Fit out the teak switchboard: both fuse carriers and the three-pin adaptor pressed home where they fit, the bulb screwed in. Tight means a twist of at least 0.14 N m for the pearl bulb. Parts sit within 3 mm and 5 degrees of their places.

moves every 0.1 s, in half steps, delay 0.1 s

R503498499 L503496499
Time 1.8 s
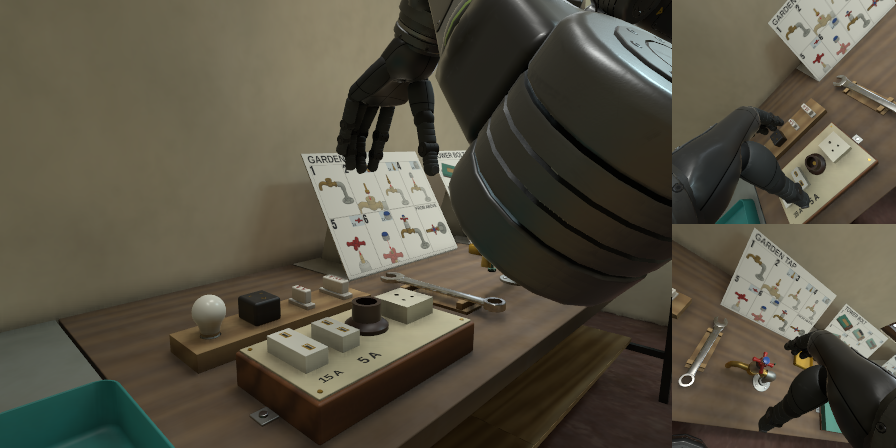C510 R589493441500600500449500586096t515488623i521606624m504606625r487607622l472604602e672456457 L518503383500600500551500414096t515512623i521394624m504394625r487393622l472396602e529500299

hold
Li501500500r500511501l500502501
Li502500500m501500500r500542494l502524507
Li502500500m502500500r502563467l506554496
Lr503551448l507561468
Ll505539455
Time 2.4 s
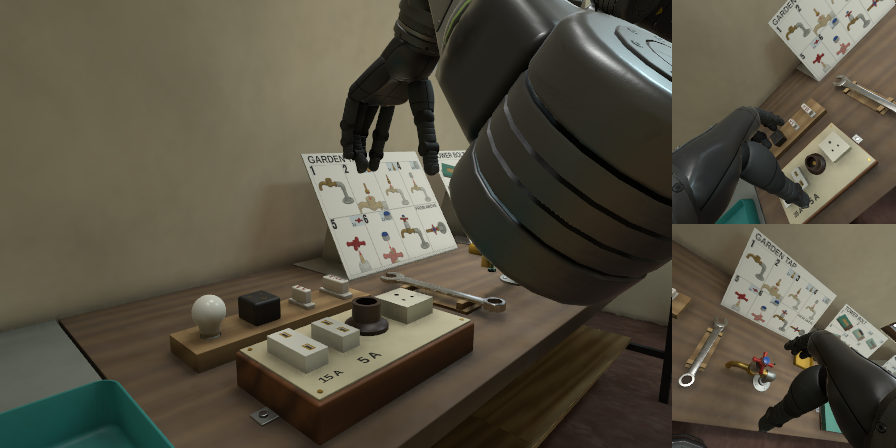C510 R589493441500600500449500586096t515488623i521606624m504606625r487607622l472604602e672456457 L518503383500600500551500414096t515512623i523395624m505394625r488437614l474423609e529500299

Ll501511465
Ll500499484
L503498502i501502501r500499495l500499494
L497508517500508500500t500494501i501509501m500506500l501500497
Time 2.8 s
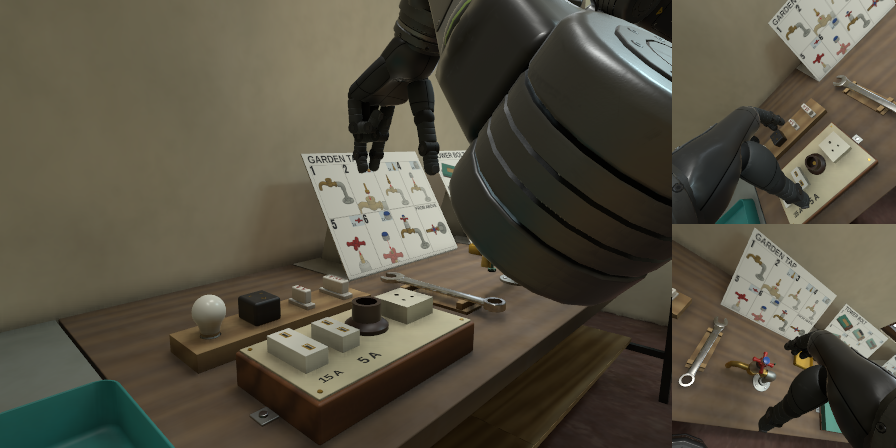C510 R589493441500600500449500586096t515488623i521606624m504606625r487607622l472604602e672456457 L518503383500600500551500414096t515512623i523394624m506394625r490461571l478461563e529500299

L488522539500520500500t500489501i500514501m500512500
L480534560500534500500t500489501i500512500m500512500r500500499
L474542573500548500500t500488500i500510500m500512500
L473544579502558501500t500487500i500511500m500512500
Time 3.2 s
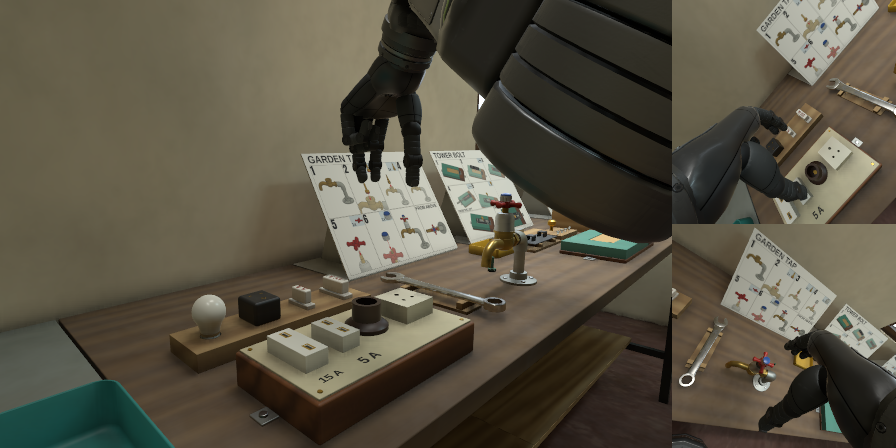C510 R589493441500600500449500586096t515488623i521606624m504606625r487607622l472604602e672456457 L516508390501600499539499408081t515502624i524408626m506404625r490460566l479461560e531490297

L470544580502562501500t500487500i500512500m500512500
L469544577502564501500t500487500i500511500m500512500
L472544577504566500500t500489500i500512500m500512500
L472546577504568500500t500490500i500505500m500511500
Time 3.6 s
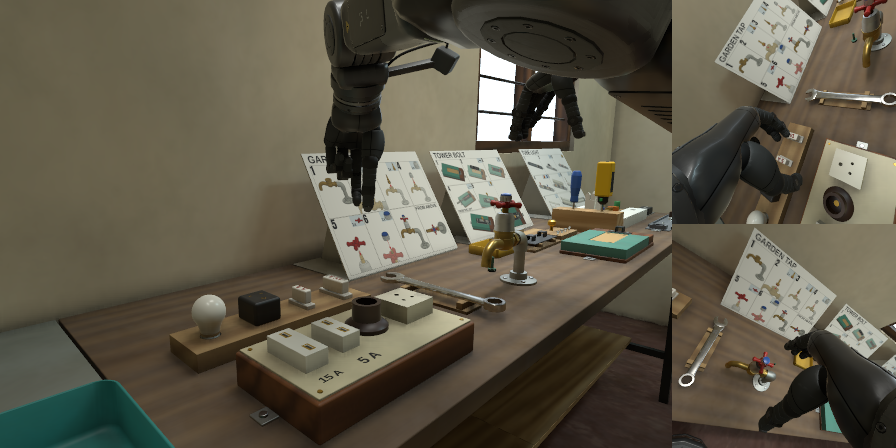C510 R589493441500600500449500586096t515488623i521606624m504606625r487607622l472604602e672456457 L509518406500600498497498400052t515487624i524422626m506419625r490460566l479461560e529475310

L472550577503570499500t500493500i500505500m500505500
L474560578503570499500t500498500m500504500
L475574576503568499500t500501500i500502500m500501500
L482580564503554499500t501491498i499506498m500506498r500500498l500500499
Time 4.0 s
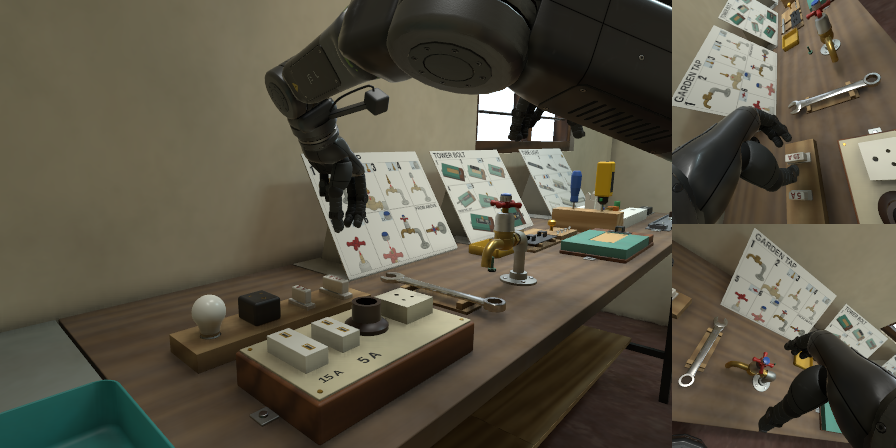C510 R589493441500600500449500586096t515488623i521606624m504606625r487607622l472604602e672456457 L503529422500600499449499414034t515478624i524429626m506429625r490460566l479461560e524475336

L489574545502534501500t500498500i500501500m501500500r499500500
L495548520503516502500t500493499i500504499m500504499r500500499
L500518504t499503501i500497501m500498501r500500501
L501500498502502501500i500498500
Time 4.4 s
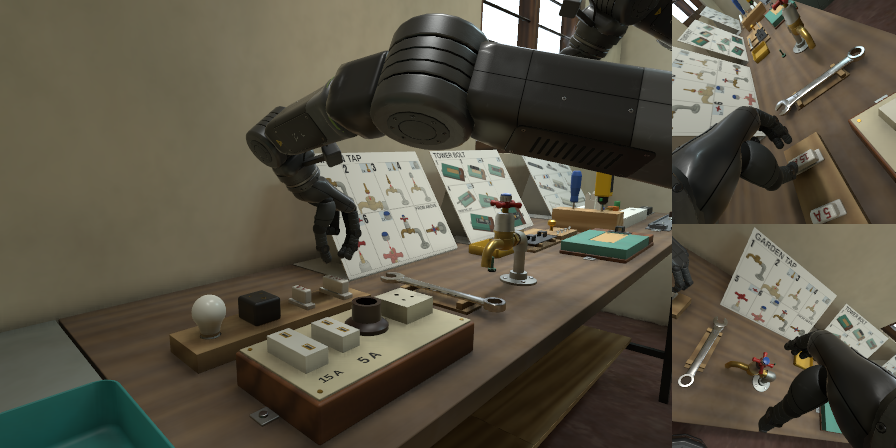C510 R589493441500600500449500586096t515488623i521606624m504606625r487607622l472604602e672456457 L500544433500600500427500431027t515474624i524432625m506432625r490460566l479461559e523485357

Ll500500501
hold
hold
hold
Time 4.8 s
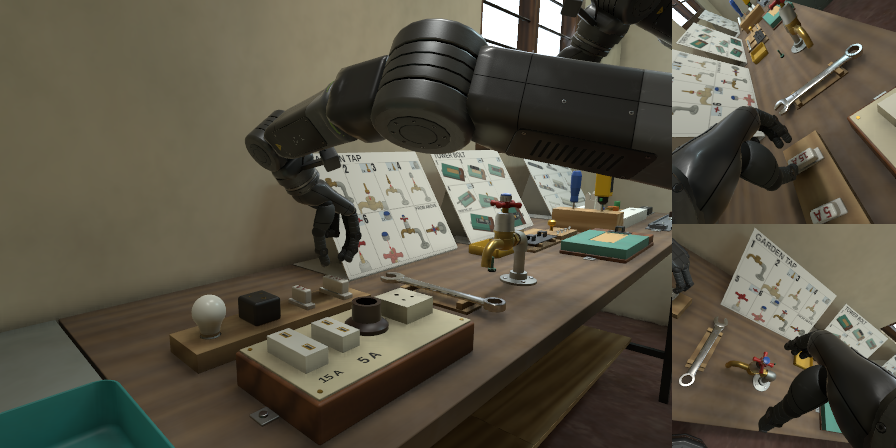C510 R589493441500600500449500586096t515488623i521606624m504606625r487607622l472604602e672456457 L500544433500600500427500432031t515476624i523430625m506431625r490460566l479461560e523485357

L504496498
L505492499
hold
L504496498
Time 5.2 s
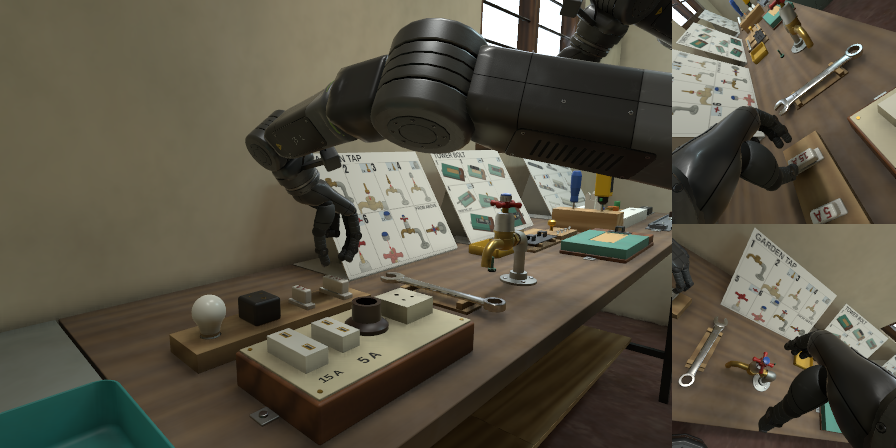C510 R589493441500600500449500586096t515488623i521606624m504606625r487607622l472604602e672456457 L500544433500600500427500432031t515476624i523430625m506431625r490460566l479461560e523485357

hold
hold
L502522497
L501546494499498502500
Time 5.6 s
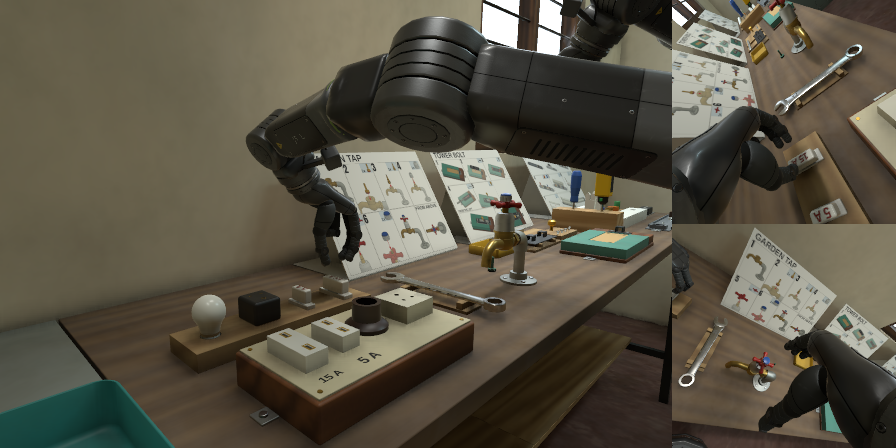C510 R589493441500600500449500586096t515488623i521606624m504606625r487607622l472604602e672456457 L500544433500600500427500432031t515476624i523430625m506431625r490460566l479461560e523485357

L501548494
L502532497t500496500i500502500m500503500
L503518499500500500500t500494500i500504500m500505500
L503510499t500494500m500505500
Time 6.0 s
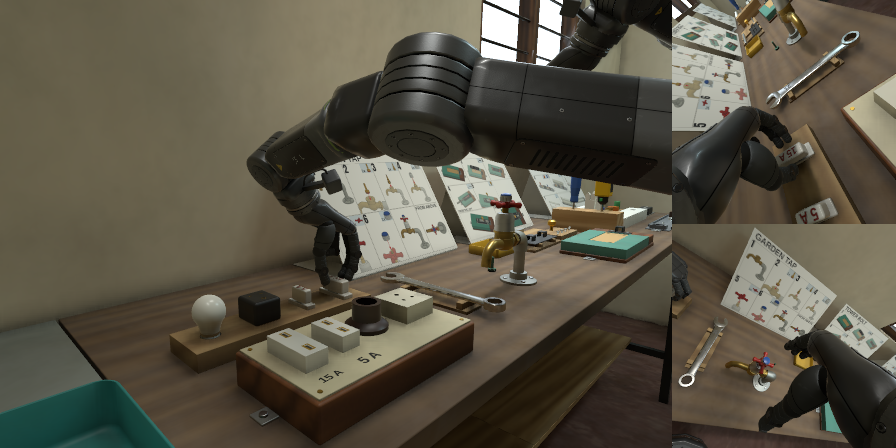C510 R589493441500600500449500586096t515488623i521606624m504606625r487607622l472604602e672456457 L499553432500600500427500431030t515476625i523431625m506431625r490460566l479461560e522488356

Lt500495500i500504500m500505500
Lt500496500i500504500m500505500
Lt500495500i500504500m500505500
Lt500500499i500504500m500503500
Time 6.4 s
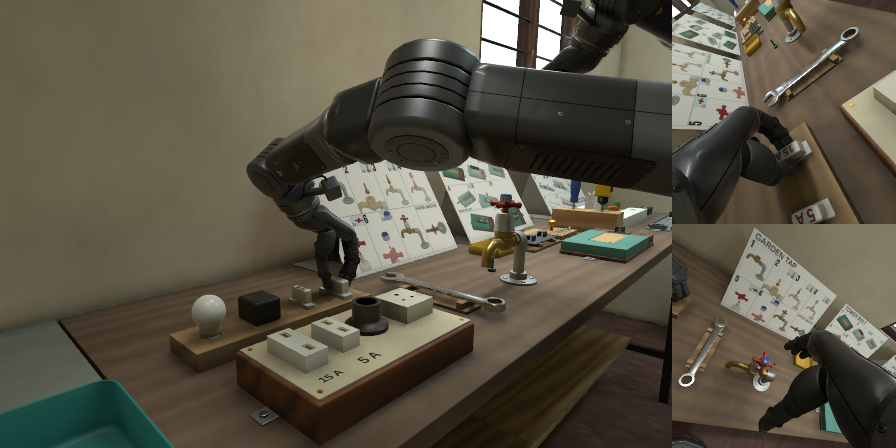C510 R589493441500600500449500586096t515488623i521606624m504606625r487607622l472604602e672456457 L499555432500600500427500431018t515469625i524436625m506437625r490460566l479461560e522489357

L503492499i500504500m500500499
L504470498t500497499i500499500m500502499
L501444491t501488497i500502499m500505498r500500499l500500499
L497420463t502480495i499505498m500509497r500500497l501500497
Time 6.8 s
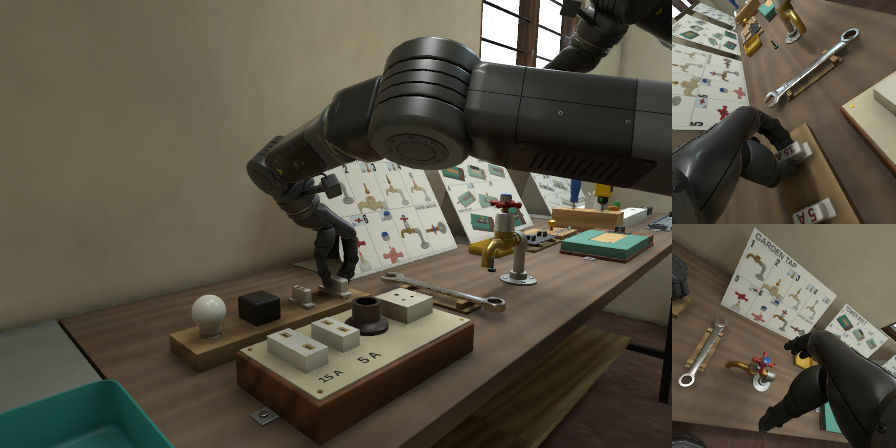C510 R589493441500600500449500586096t515488623i521606624m504606625r487607622l472604602e672456457 L499553432500600500427500431017t515470624i524439625m506438625r490460566l479461560e522488356

L492412432t502477492i498511496m499511495
L487434398t502479493m499512495r500500497l501499497
L484466380r500500497l501499497e498490396
L482490372r500500497
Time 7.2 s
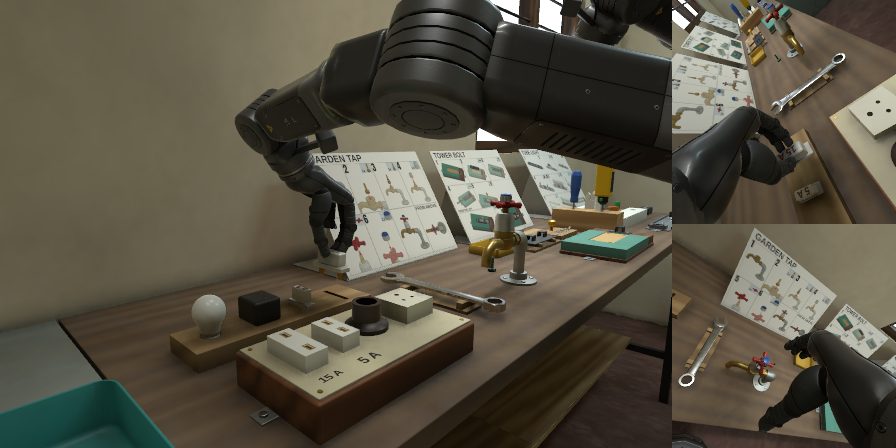C510 R590493441500600500449500586096t515488623i521606624m504606625r487607622l472604602e672456457 L497537419499600500427500431013t515466624i523438625m506439626r490460563l479461557e522482343

L481494369r500500497l500500498
L481498369r500500497l500500498
L483498370
L484498376t501480492r500499497l500499498
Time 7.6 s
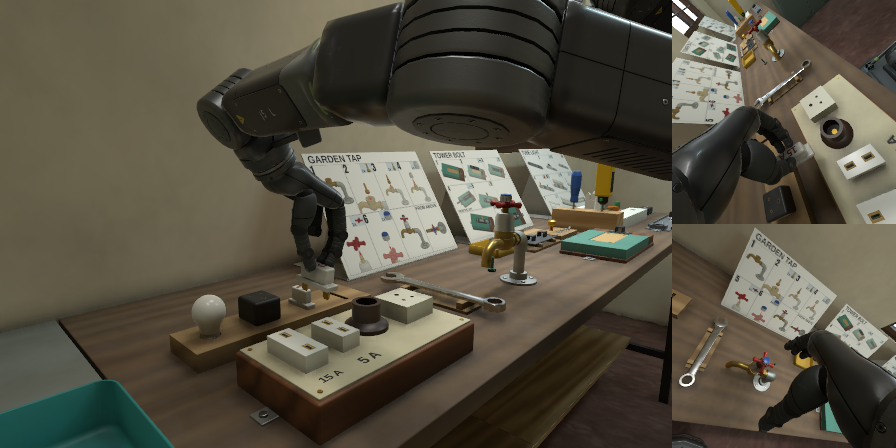C510 R589493441500600500449500586096t515488623i521606624m504606625r487607622l472604602e672456457 L493536392500600500427500431013t515466624i523439625m506439626r490460560l479460554e523486320

L486498388
L489506414
L491510441
L497508470t501480493i499509497r499499499l500499499
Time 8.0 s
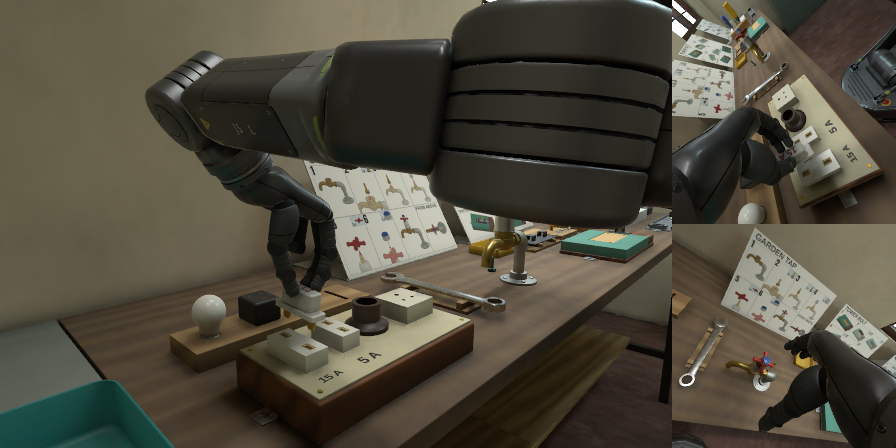C510 R589493441500600500449500586096t515488623i521606624m504606625r487607622l472604602e672456457 L490537369500600501427500431013t515466624i523439625m506439626r490459557l479459552e526496305

hold
hold
Lm500512494r500498499
hold
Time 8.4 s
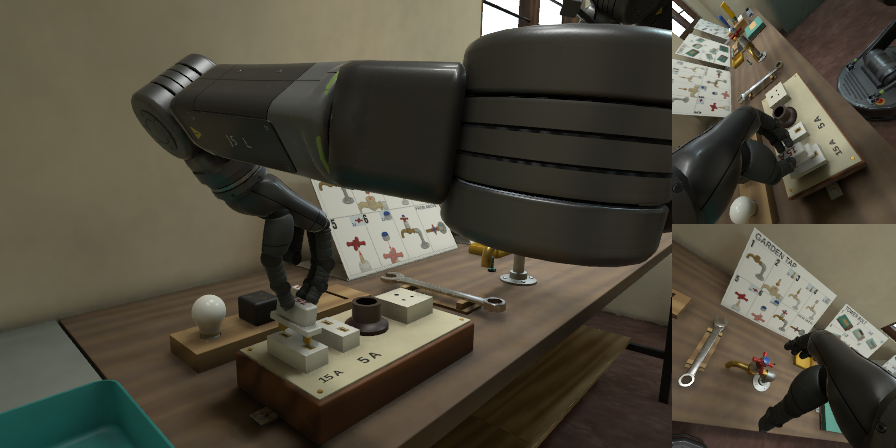C510 R589493441500600500449500586096t515488623i521606624m504606625r487607622l472604602e672456457 L489538366500600500427500431013t515466624i523439625m506439626r490458556l478458551e527498303

hold
L498490492498506487500
L495484490497510477500
L496484495499508483500
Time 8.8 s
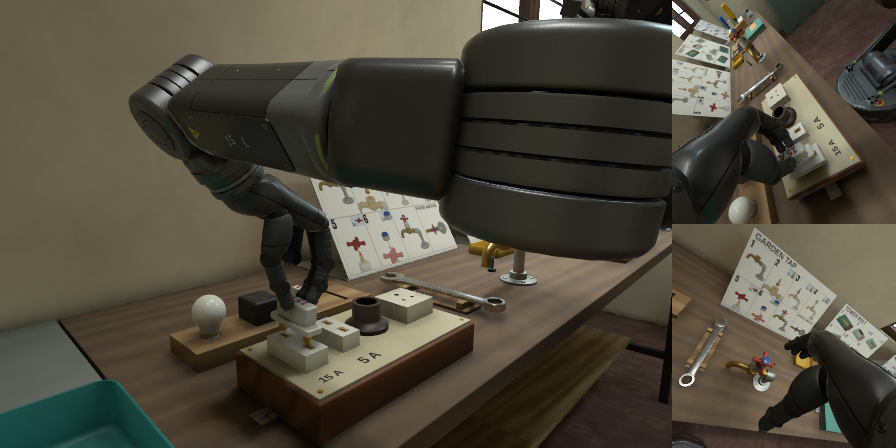C510 R589493441500600500449500586096t515488623i521606624m504606625r487607622l472604602e672456457 L489538365503600499426502433013t515467624i523439625m506439625r490457556l478458551e526497304

hold
hold
hold
L504500500499500502500
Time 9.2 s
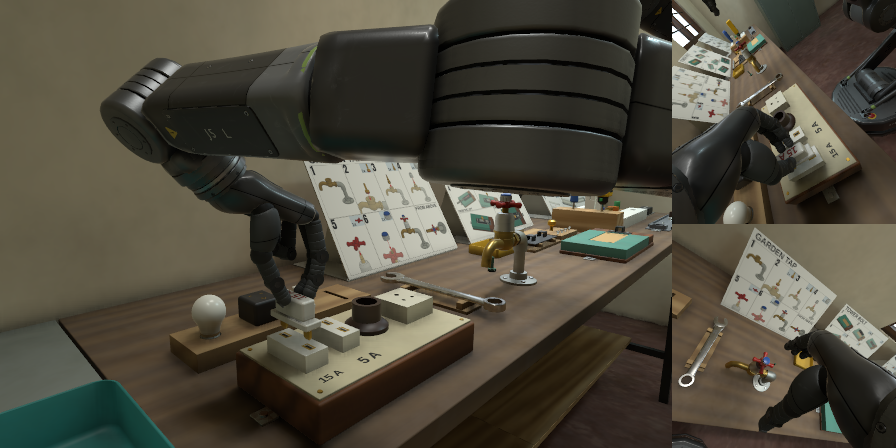C510 R589493441500600500449500586096t515488623i521606624m504606625r487607622l472604602e672456457 L488536364511599498424507435013t515467624i523439625m506439625r490457556l478458551e525493309

L505506503498500503500
L505508503
L504506500
L503506499
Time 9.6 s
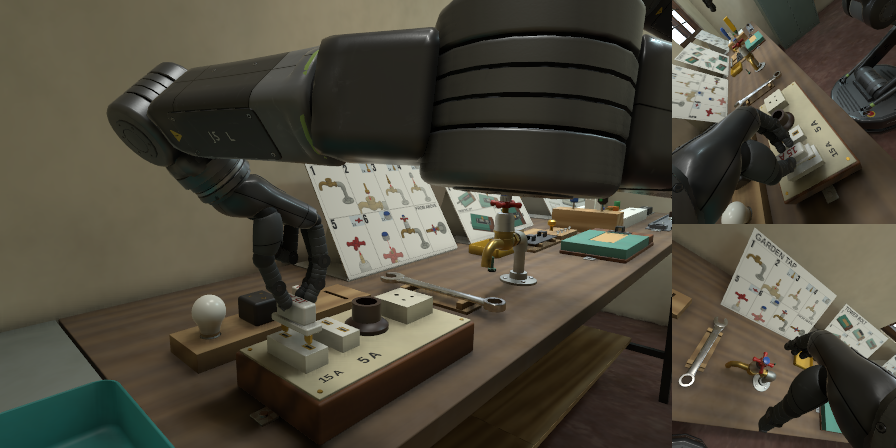C510 R589493441500600500449500586096t515488623i521606624m504606625r487607622l472604602e672456457 L489538365510599497424506435013t515467624i523439625m506439625r490457556l478458551e525493309

L503506499
L503506499t500480493
L503508499
hold
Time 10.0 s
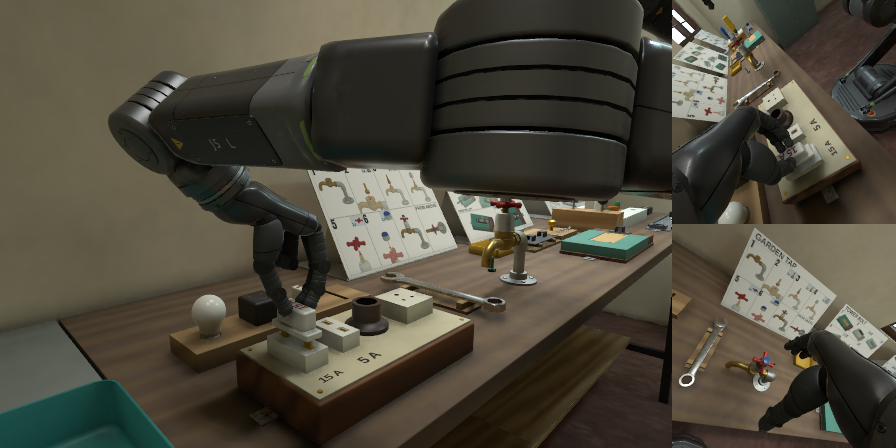C510 R589493441500600500449500586096t515488623i521606624m504606625r487607622l472604602e672456457 L489540365510600497424506435013t515467624i523439625m506440625r490457556l478458551e525493309

hold
hold
L504508498t500475490i499511496m499514493
L504514498t501474489m499515492
L501518498t501473489i498512496
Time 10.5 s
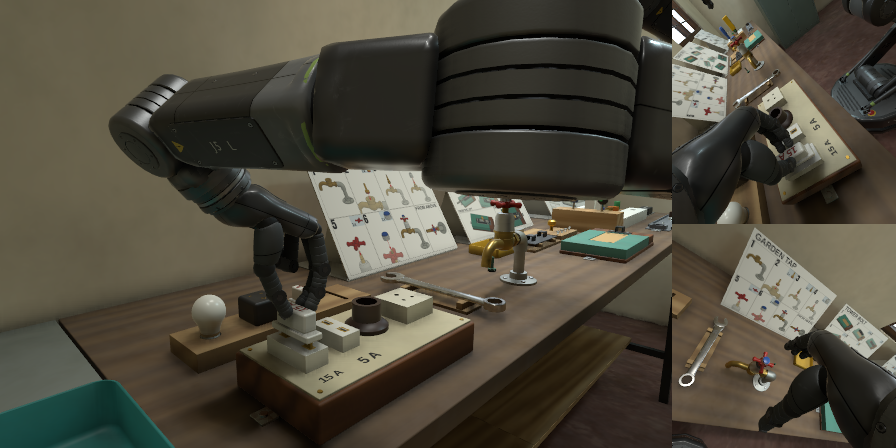C510 R590493441500600500449500586096t515488623i521606624m504606625r487607622l472604602e672456457 L489540365510600498424506435012t515467624i524439625m506440625r490457556l478458551e525494309

L501520498m499515493
L502522497
L502524497
L501520498
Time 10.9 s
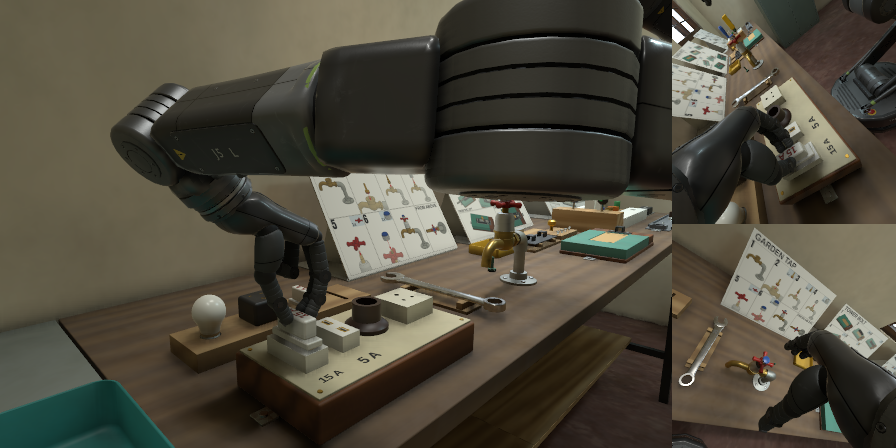C510 R590493441500600500449500586096t515488623i521606624m504606625r487607622l472604602e672456457 L489542365509600498424506435012t515466624i523439625m506440625r490457556l478458551e524494309

Lt503472488m499513494
L504510498
L504502498
L503496499
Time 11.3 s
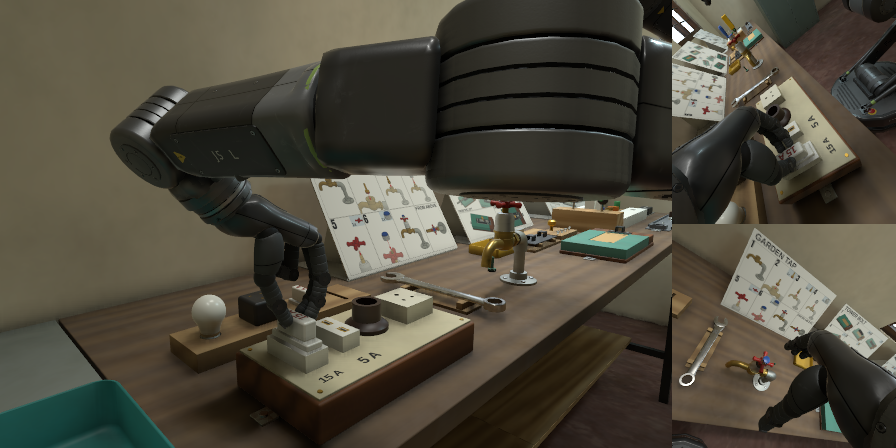C510 R590493441500600500449500586096t515488623i521606624m504606625r487607622l472604602e672456457 L489543365509600498424506435012t515466624i523439625m506440625r490457556l478458551e524494309

L503492499
hold
L504492500
hold
hold
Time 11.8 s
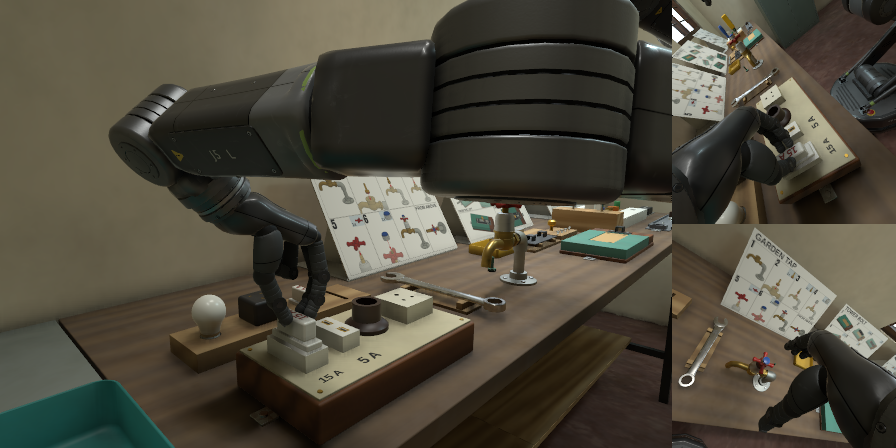C510 R589493441500600500449500586096t515488623i521606624m504606625r487607622l472604602e672456457 L488542365510599497424506435013t515466624i524439625m506439625r490457556l478458551e525494309

L503496499t502479492i499509497m499511495
Lt501493498i500503499m500504499
Lt500501500i500499500m500499500
L503498499t500501500i500499500m500499500
Lt500501500i500498500m500498500
Lt500502500i500498500m500498500
Lt500506500i500494500m500494500r500501501l500501501
